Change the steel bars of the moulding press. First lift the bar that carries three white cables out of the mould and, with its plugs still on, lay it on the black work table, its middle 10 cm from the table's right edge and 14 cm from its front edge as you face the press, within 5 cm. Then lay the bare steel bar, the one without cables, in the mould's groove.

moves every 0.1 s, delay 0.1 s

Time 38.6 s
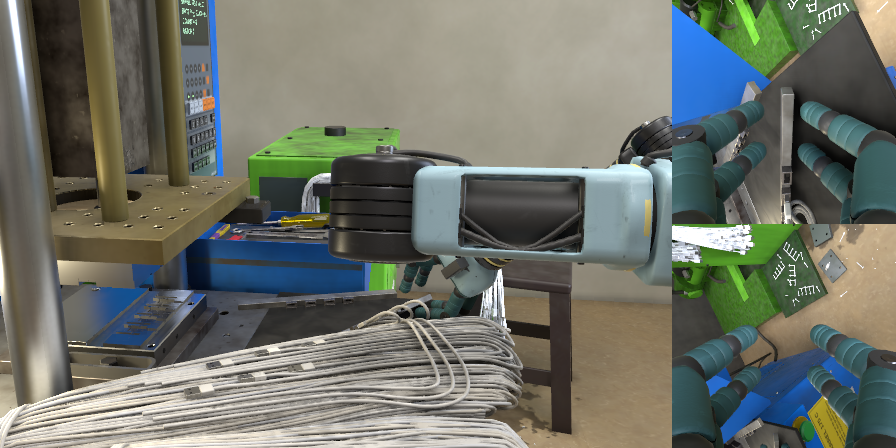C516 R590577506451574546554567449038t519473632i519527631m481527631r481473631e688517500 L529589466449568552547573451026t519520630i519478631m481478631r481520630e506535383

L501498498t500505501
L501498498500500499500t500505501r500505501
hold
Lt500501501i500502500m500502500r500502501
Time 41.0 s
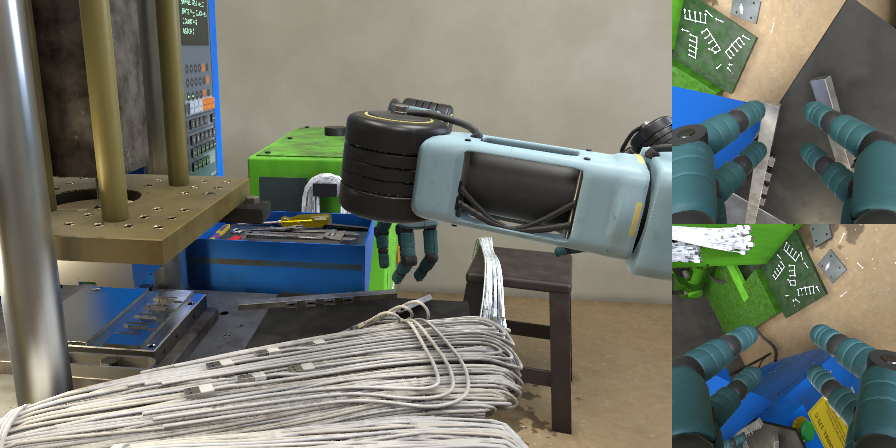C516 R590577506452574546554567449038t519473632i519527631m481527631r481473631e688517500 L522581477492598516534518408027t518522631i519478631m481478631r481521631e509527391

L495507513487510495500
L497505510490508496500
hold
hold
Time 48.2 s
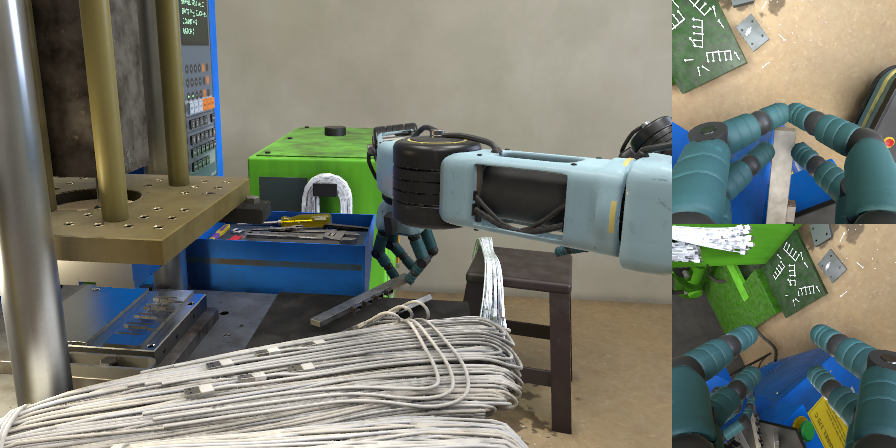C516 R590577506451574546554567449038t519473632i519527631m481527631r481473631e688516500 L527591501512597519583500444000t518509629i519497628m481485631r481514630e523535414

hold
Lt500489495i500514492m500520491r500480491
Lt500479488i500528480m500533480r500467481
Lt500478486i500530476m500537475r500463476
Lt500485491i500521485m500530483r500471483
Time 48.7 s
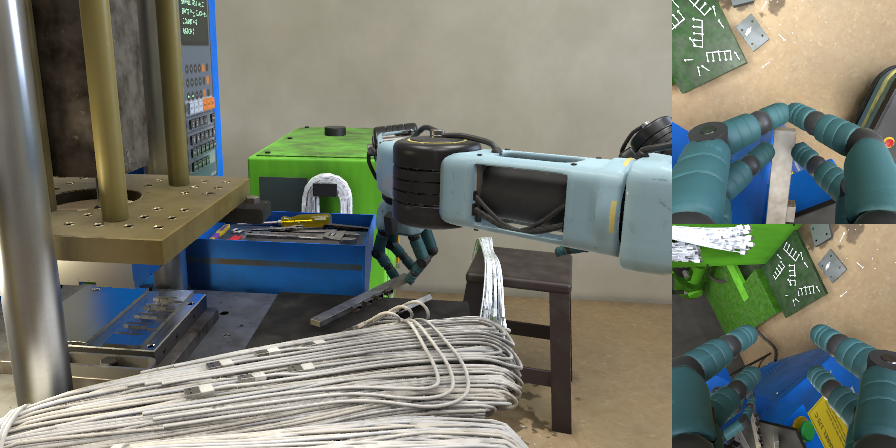C516 R590577506451574546554567449038t519473632i519527631m481527631r481473631e688516500 L527591501512597519583500444000t518508628i519498627m481485631r481513630e523535414

Lt500492496i500512492m500521490r500480490
Lt500499500i500503499m500512496r500489496
Lt500504502i500495502m500504499r500497499
Lt500504502m500504499
hold
Lt500490495i500514492m500520491r500480491
Lt500479488i500528481m500533481r500468481
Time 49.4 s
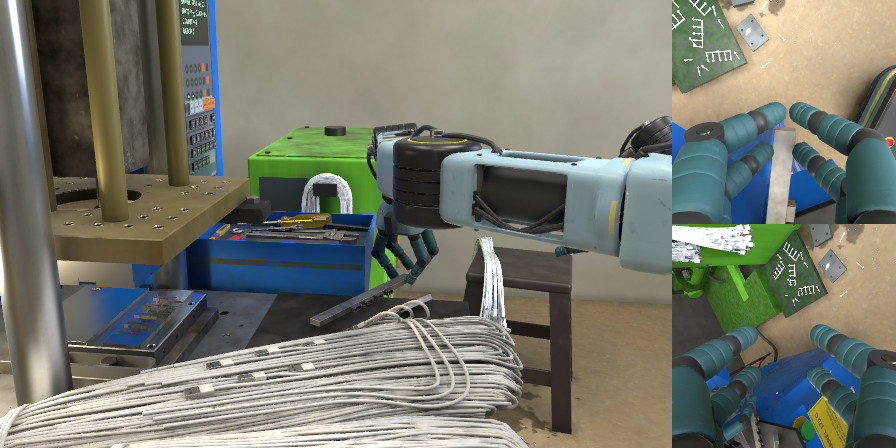C516 R590577506451574546554567449038t519473632i519527631m481527631r481473631e688516500 L528591501512597519583500444002t518512630i519493628m481484631r481515631e523535414

Lt500478486i500530477m500538475r500463476
L500500499500500501500t501482489i500525481m500535478r500466478
L501500498501500504500t501495496i500508493m500522489r500480489
L502501498502500508500t500512502i500485503m500503498r500499499
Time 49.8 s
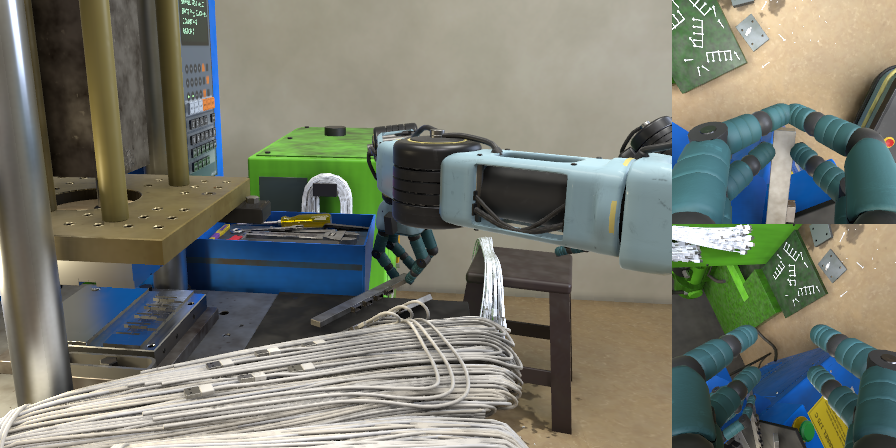C516 R590577506451574546554567449038t519473632i519527631m481527631r481473631e688516500 L527591501512597519583500444000t518508628i519498626m481485631r481513630e523535414

L503501498503500512500t500519503i500475505m500494500r500508501e496492496
L503501499504501515500m500493500r500509501
L503501499504501516500t500509502i500486503r500508501
L504501499504501516500t500501501i500495501r500504501
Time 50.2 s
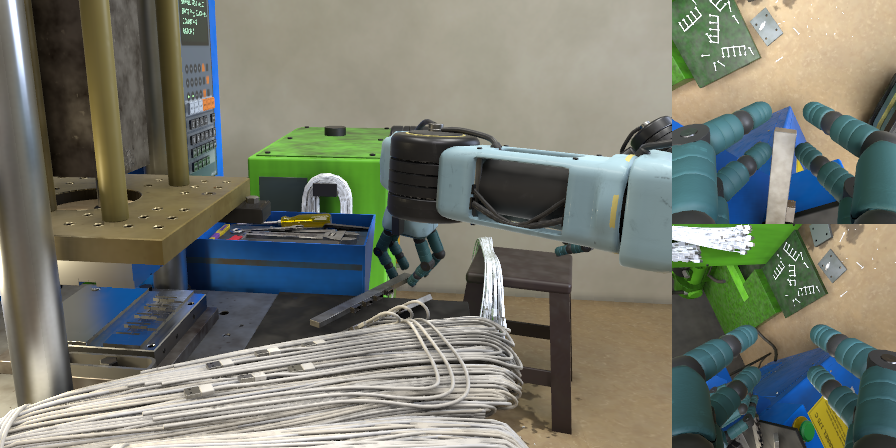C516 R590577506451574546554567449038t519473632i519527631m481527631r481473631e688516500 L528592501500598522582512444028t519524630i519480630m481481631r481518631e522533413

L504501499504501516500t500498500i500500501m500499500r500501500
L504501499505501516500i500501500m500501500r500499500
L504501499505501516500t500498500i500502500
L503501499504500516500t500498500
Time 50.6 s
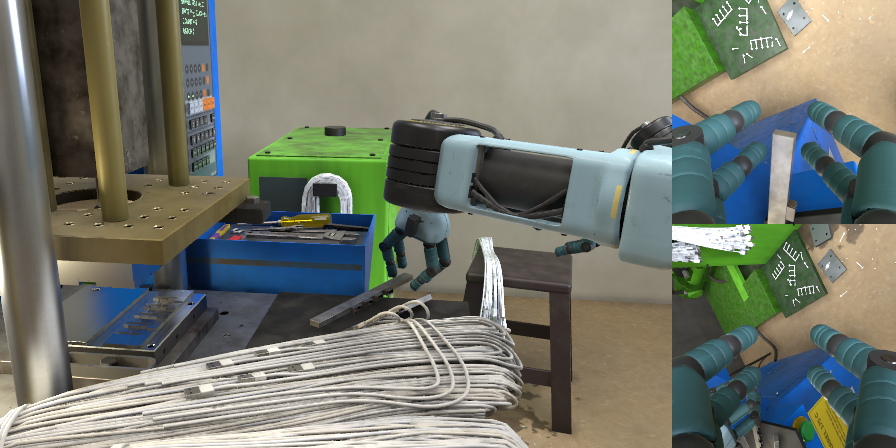C516 R590577506451574546554567449038t519473632i519527631m481527631r481473631e688516500 L529592501482595527577531444033t519525631i519475631m481478631r481522631e521530412

L503502499504500516500i500502500e506491505
L502502497504500516500
L498501494505501515500t500499500
L494501490506500513500i500501500
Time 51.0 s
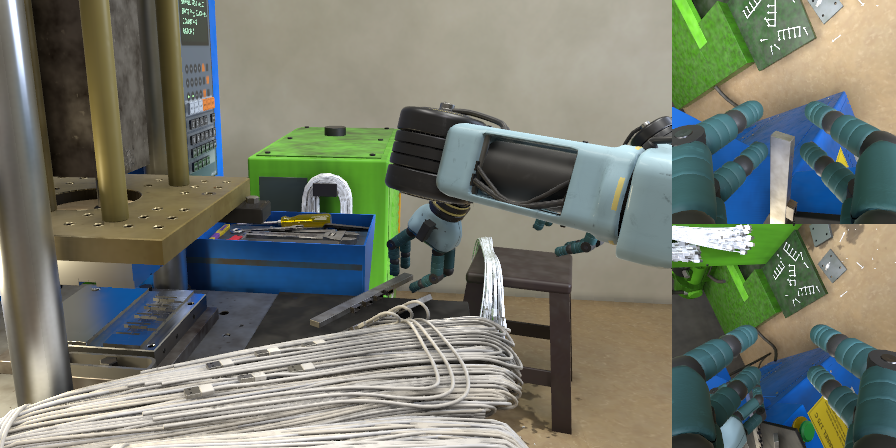C516 R590577506451574546554567449038t519473632i519527631m481527631r481473631e688516500 L529593501465588532569548446029t519523631i519477631m481479631r481521631e523528413

L489502486507500512500t500499500
L488502485508500510500t500499500i500501500
L489502486507500509500i500501500
L492501489505500506500
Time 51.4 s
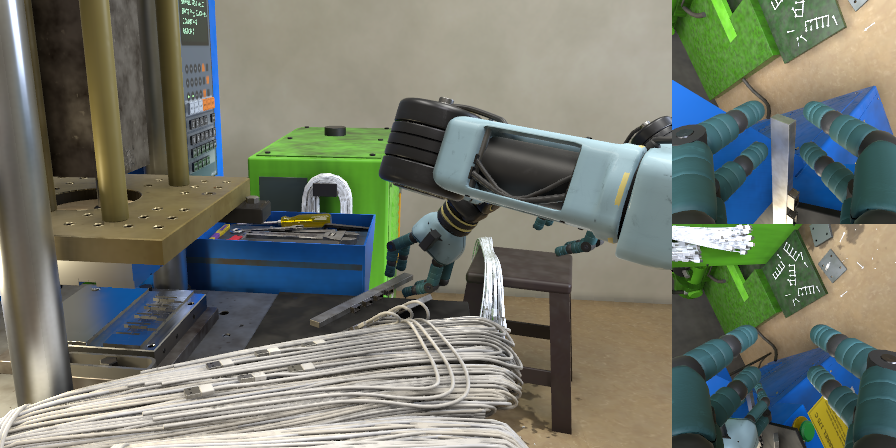C516 R590577506451574546554567449038t519473632i519527631m481527631r481473631e688517500 L526593498452579539561562450027t519522631i519478631m481479631r481521631e521526410

hold
hold
hold
hold
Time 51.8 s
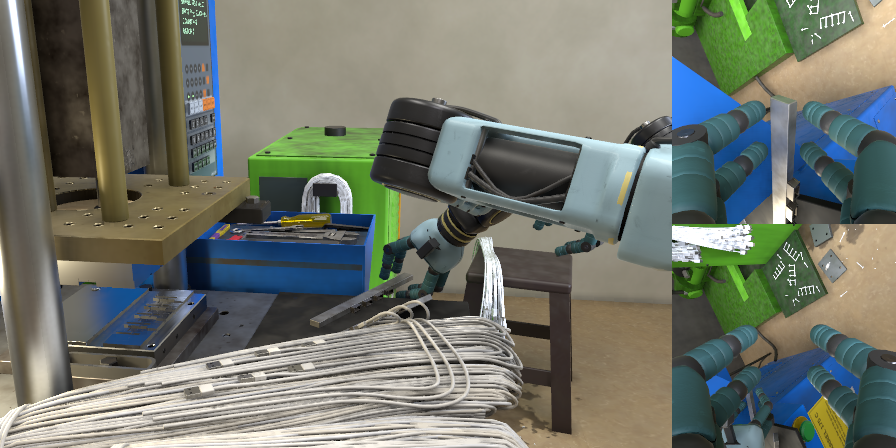C516 R590577506451574546554567449038t519473632i519527631m481527631r481473631e688517500 L524594495448574543557567453026t519521631i519479631m481479631r481521631e519526408

Lt500495500i500505500m500504500r500495500
hold
Lt500495500i500505500m500504500r500495500
Lt500495500i500505500m500504500r500495500
Lt500495500i500505500m500504500r500495500
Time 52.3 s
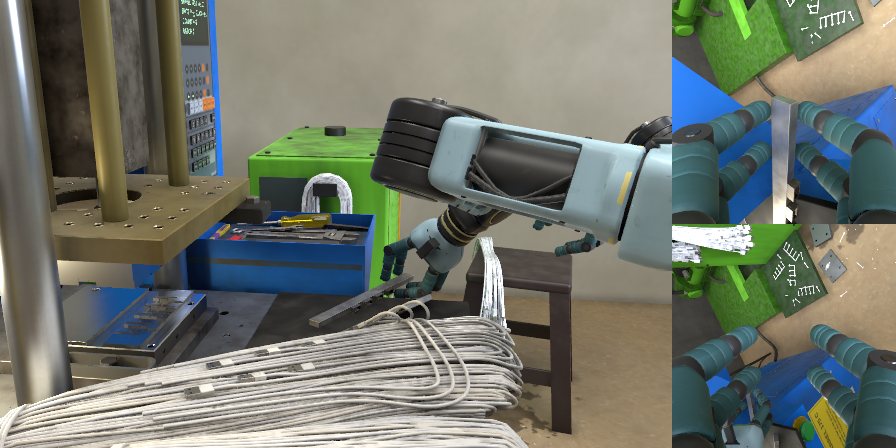C516 R590577506451574546554567449038t519473632i519527631m481527631r481473631e688517500 L524594495448574542558567453016t519516631i519483631m481483631r481516631e519526408

Lt500495500i500505500m500504500r500495500
Lt500501500i500500499m500499500r500497500
Lt500491496i500515493m500514494r500487494
Lt500482491i500529484m500528485r500473485
Lt500474485i500537475m500537475r500464474
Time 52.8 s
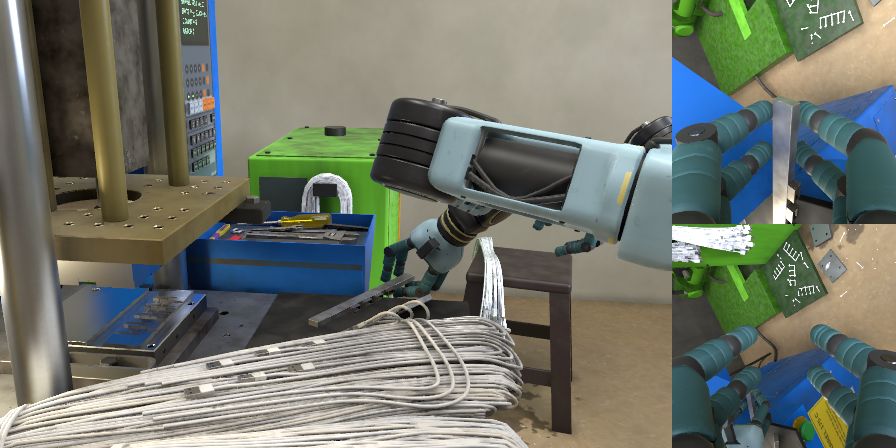C516 R590577506451574546554567449038t519473632i519527631m481527631r481473631e688517500 L524594495448574542558567453010t519513631i519487631m481485631r481512631e519526408

Lt500481488i500527480m500528480r500472479
Lt500480488i500527480m500528481r500471479
Lt500481489i500527481
hold
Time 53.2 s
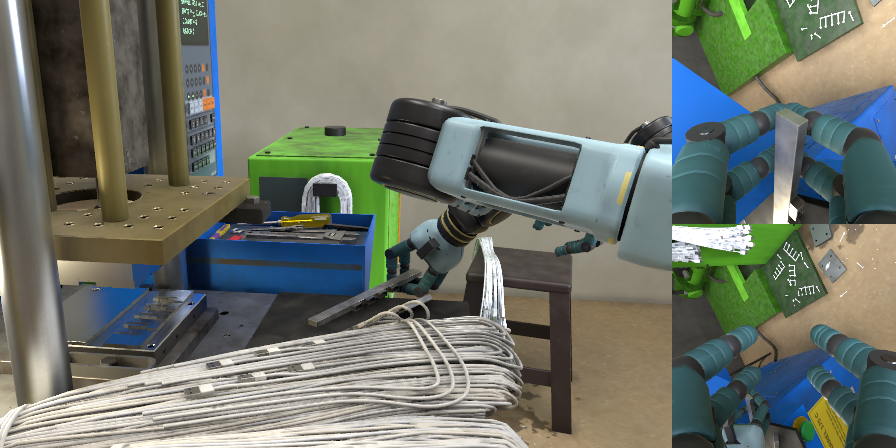C516 R590577506451574546554567449038t519473632i519527631m481527631r481473631e688517500 L524594495448574542558567453000t519506628i519496627m481495627r481504627e519526408

hold
L501493498499500501500
L502486497499501503500m500527481r500472479
L504476495498501505500t500487492i500520487m500520487r500479485
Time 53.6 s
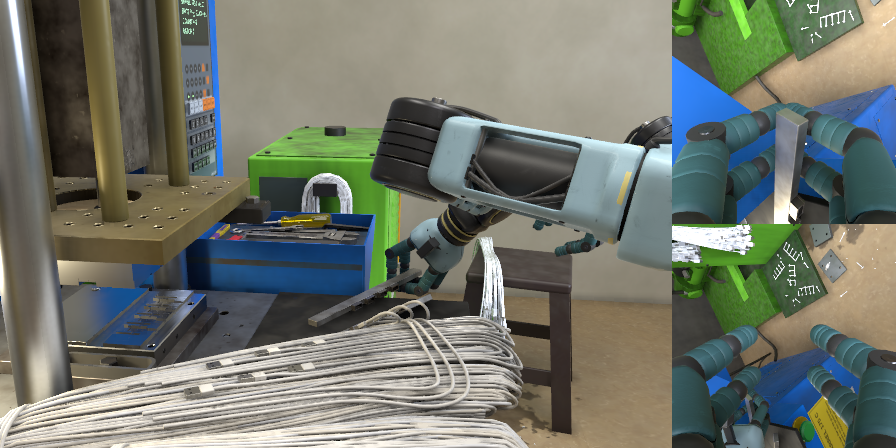C516 R590577506451574546554567449038t519473632i519527631m481527631r481473631e688517500 L524593495448574542557567453000t519506628i519497627m481495627r481505628e519526408

L505471494497501505500t500493496i500511493m500511493r500487492
L505472495497501505500t500499499i500502498m500502498r500496497e504482500
L504477496497501504500t500505502i500493502m500493502r500505501
L503485497t500505502m500493502
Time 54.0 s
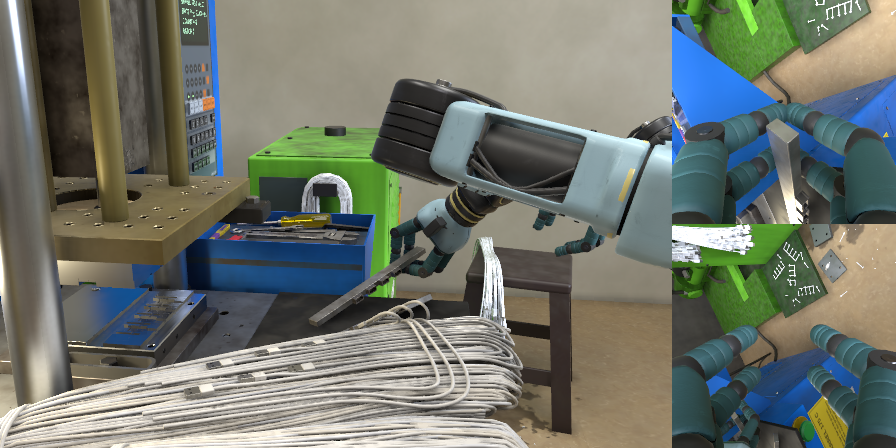C516 R590577506451574546554567449038t519473632i519527631m481527631r481473631e688517500 L525584494444572541552569450000t519508628i519495627m481494627r481506628e519522408

L501492498499500502500r500503501
Lt500492497i500511495m500511495r500487494
Lt500481490i500526484m500526484r500472483
Lt500478487i500530479m500531479r500467477
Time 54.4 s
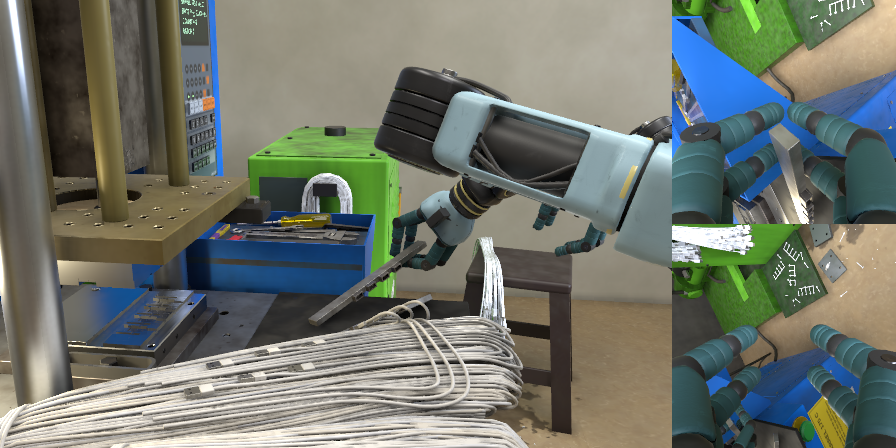C516 R590577506451574546554567449038t519473632i519527631m481527631r481473631e688517500 L526582493443571540551570449000t519508628i519495627m481493627r481507628e520519408

Lt500485491i500522485m500518488r500481486
Lt500491495i500513492m500510494r500483489
Lt500498498i500504497m500501499r500492495
Lt500504501i500495502m500492503r500501500
Lt500506502i500492503m500489504r500505501
Lm500491504r500504502
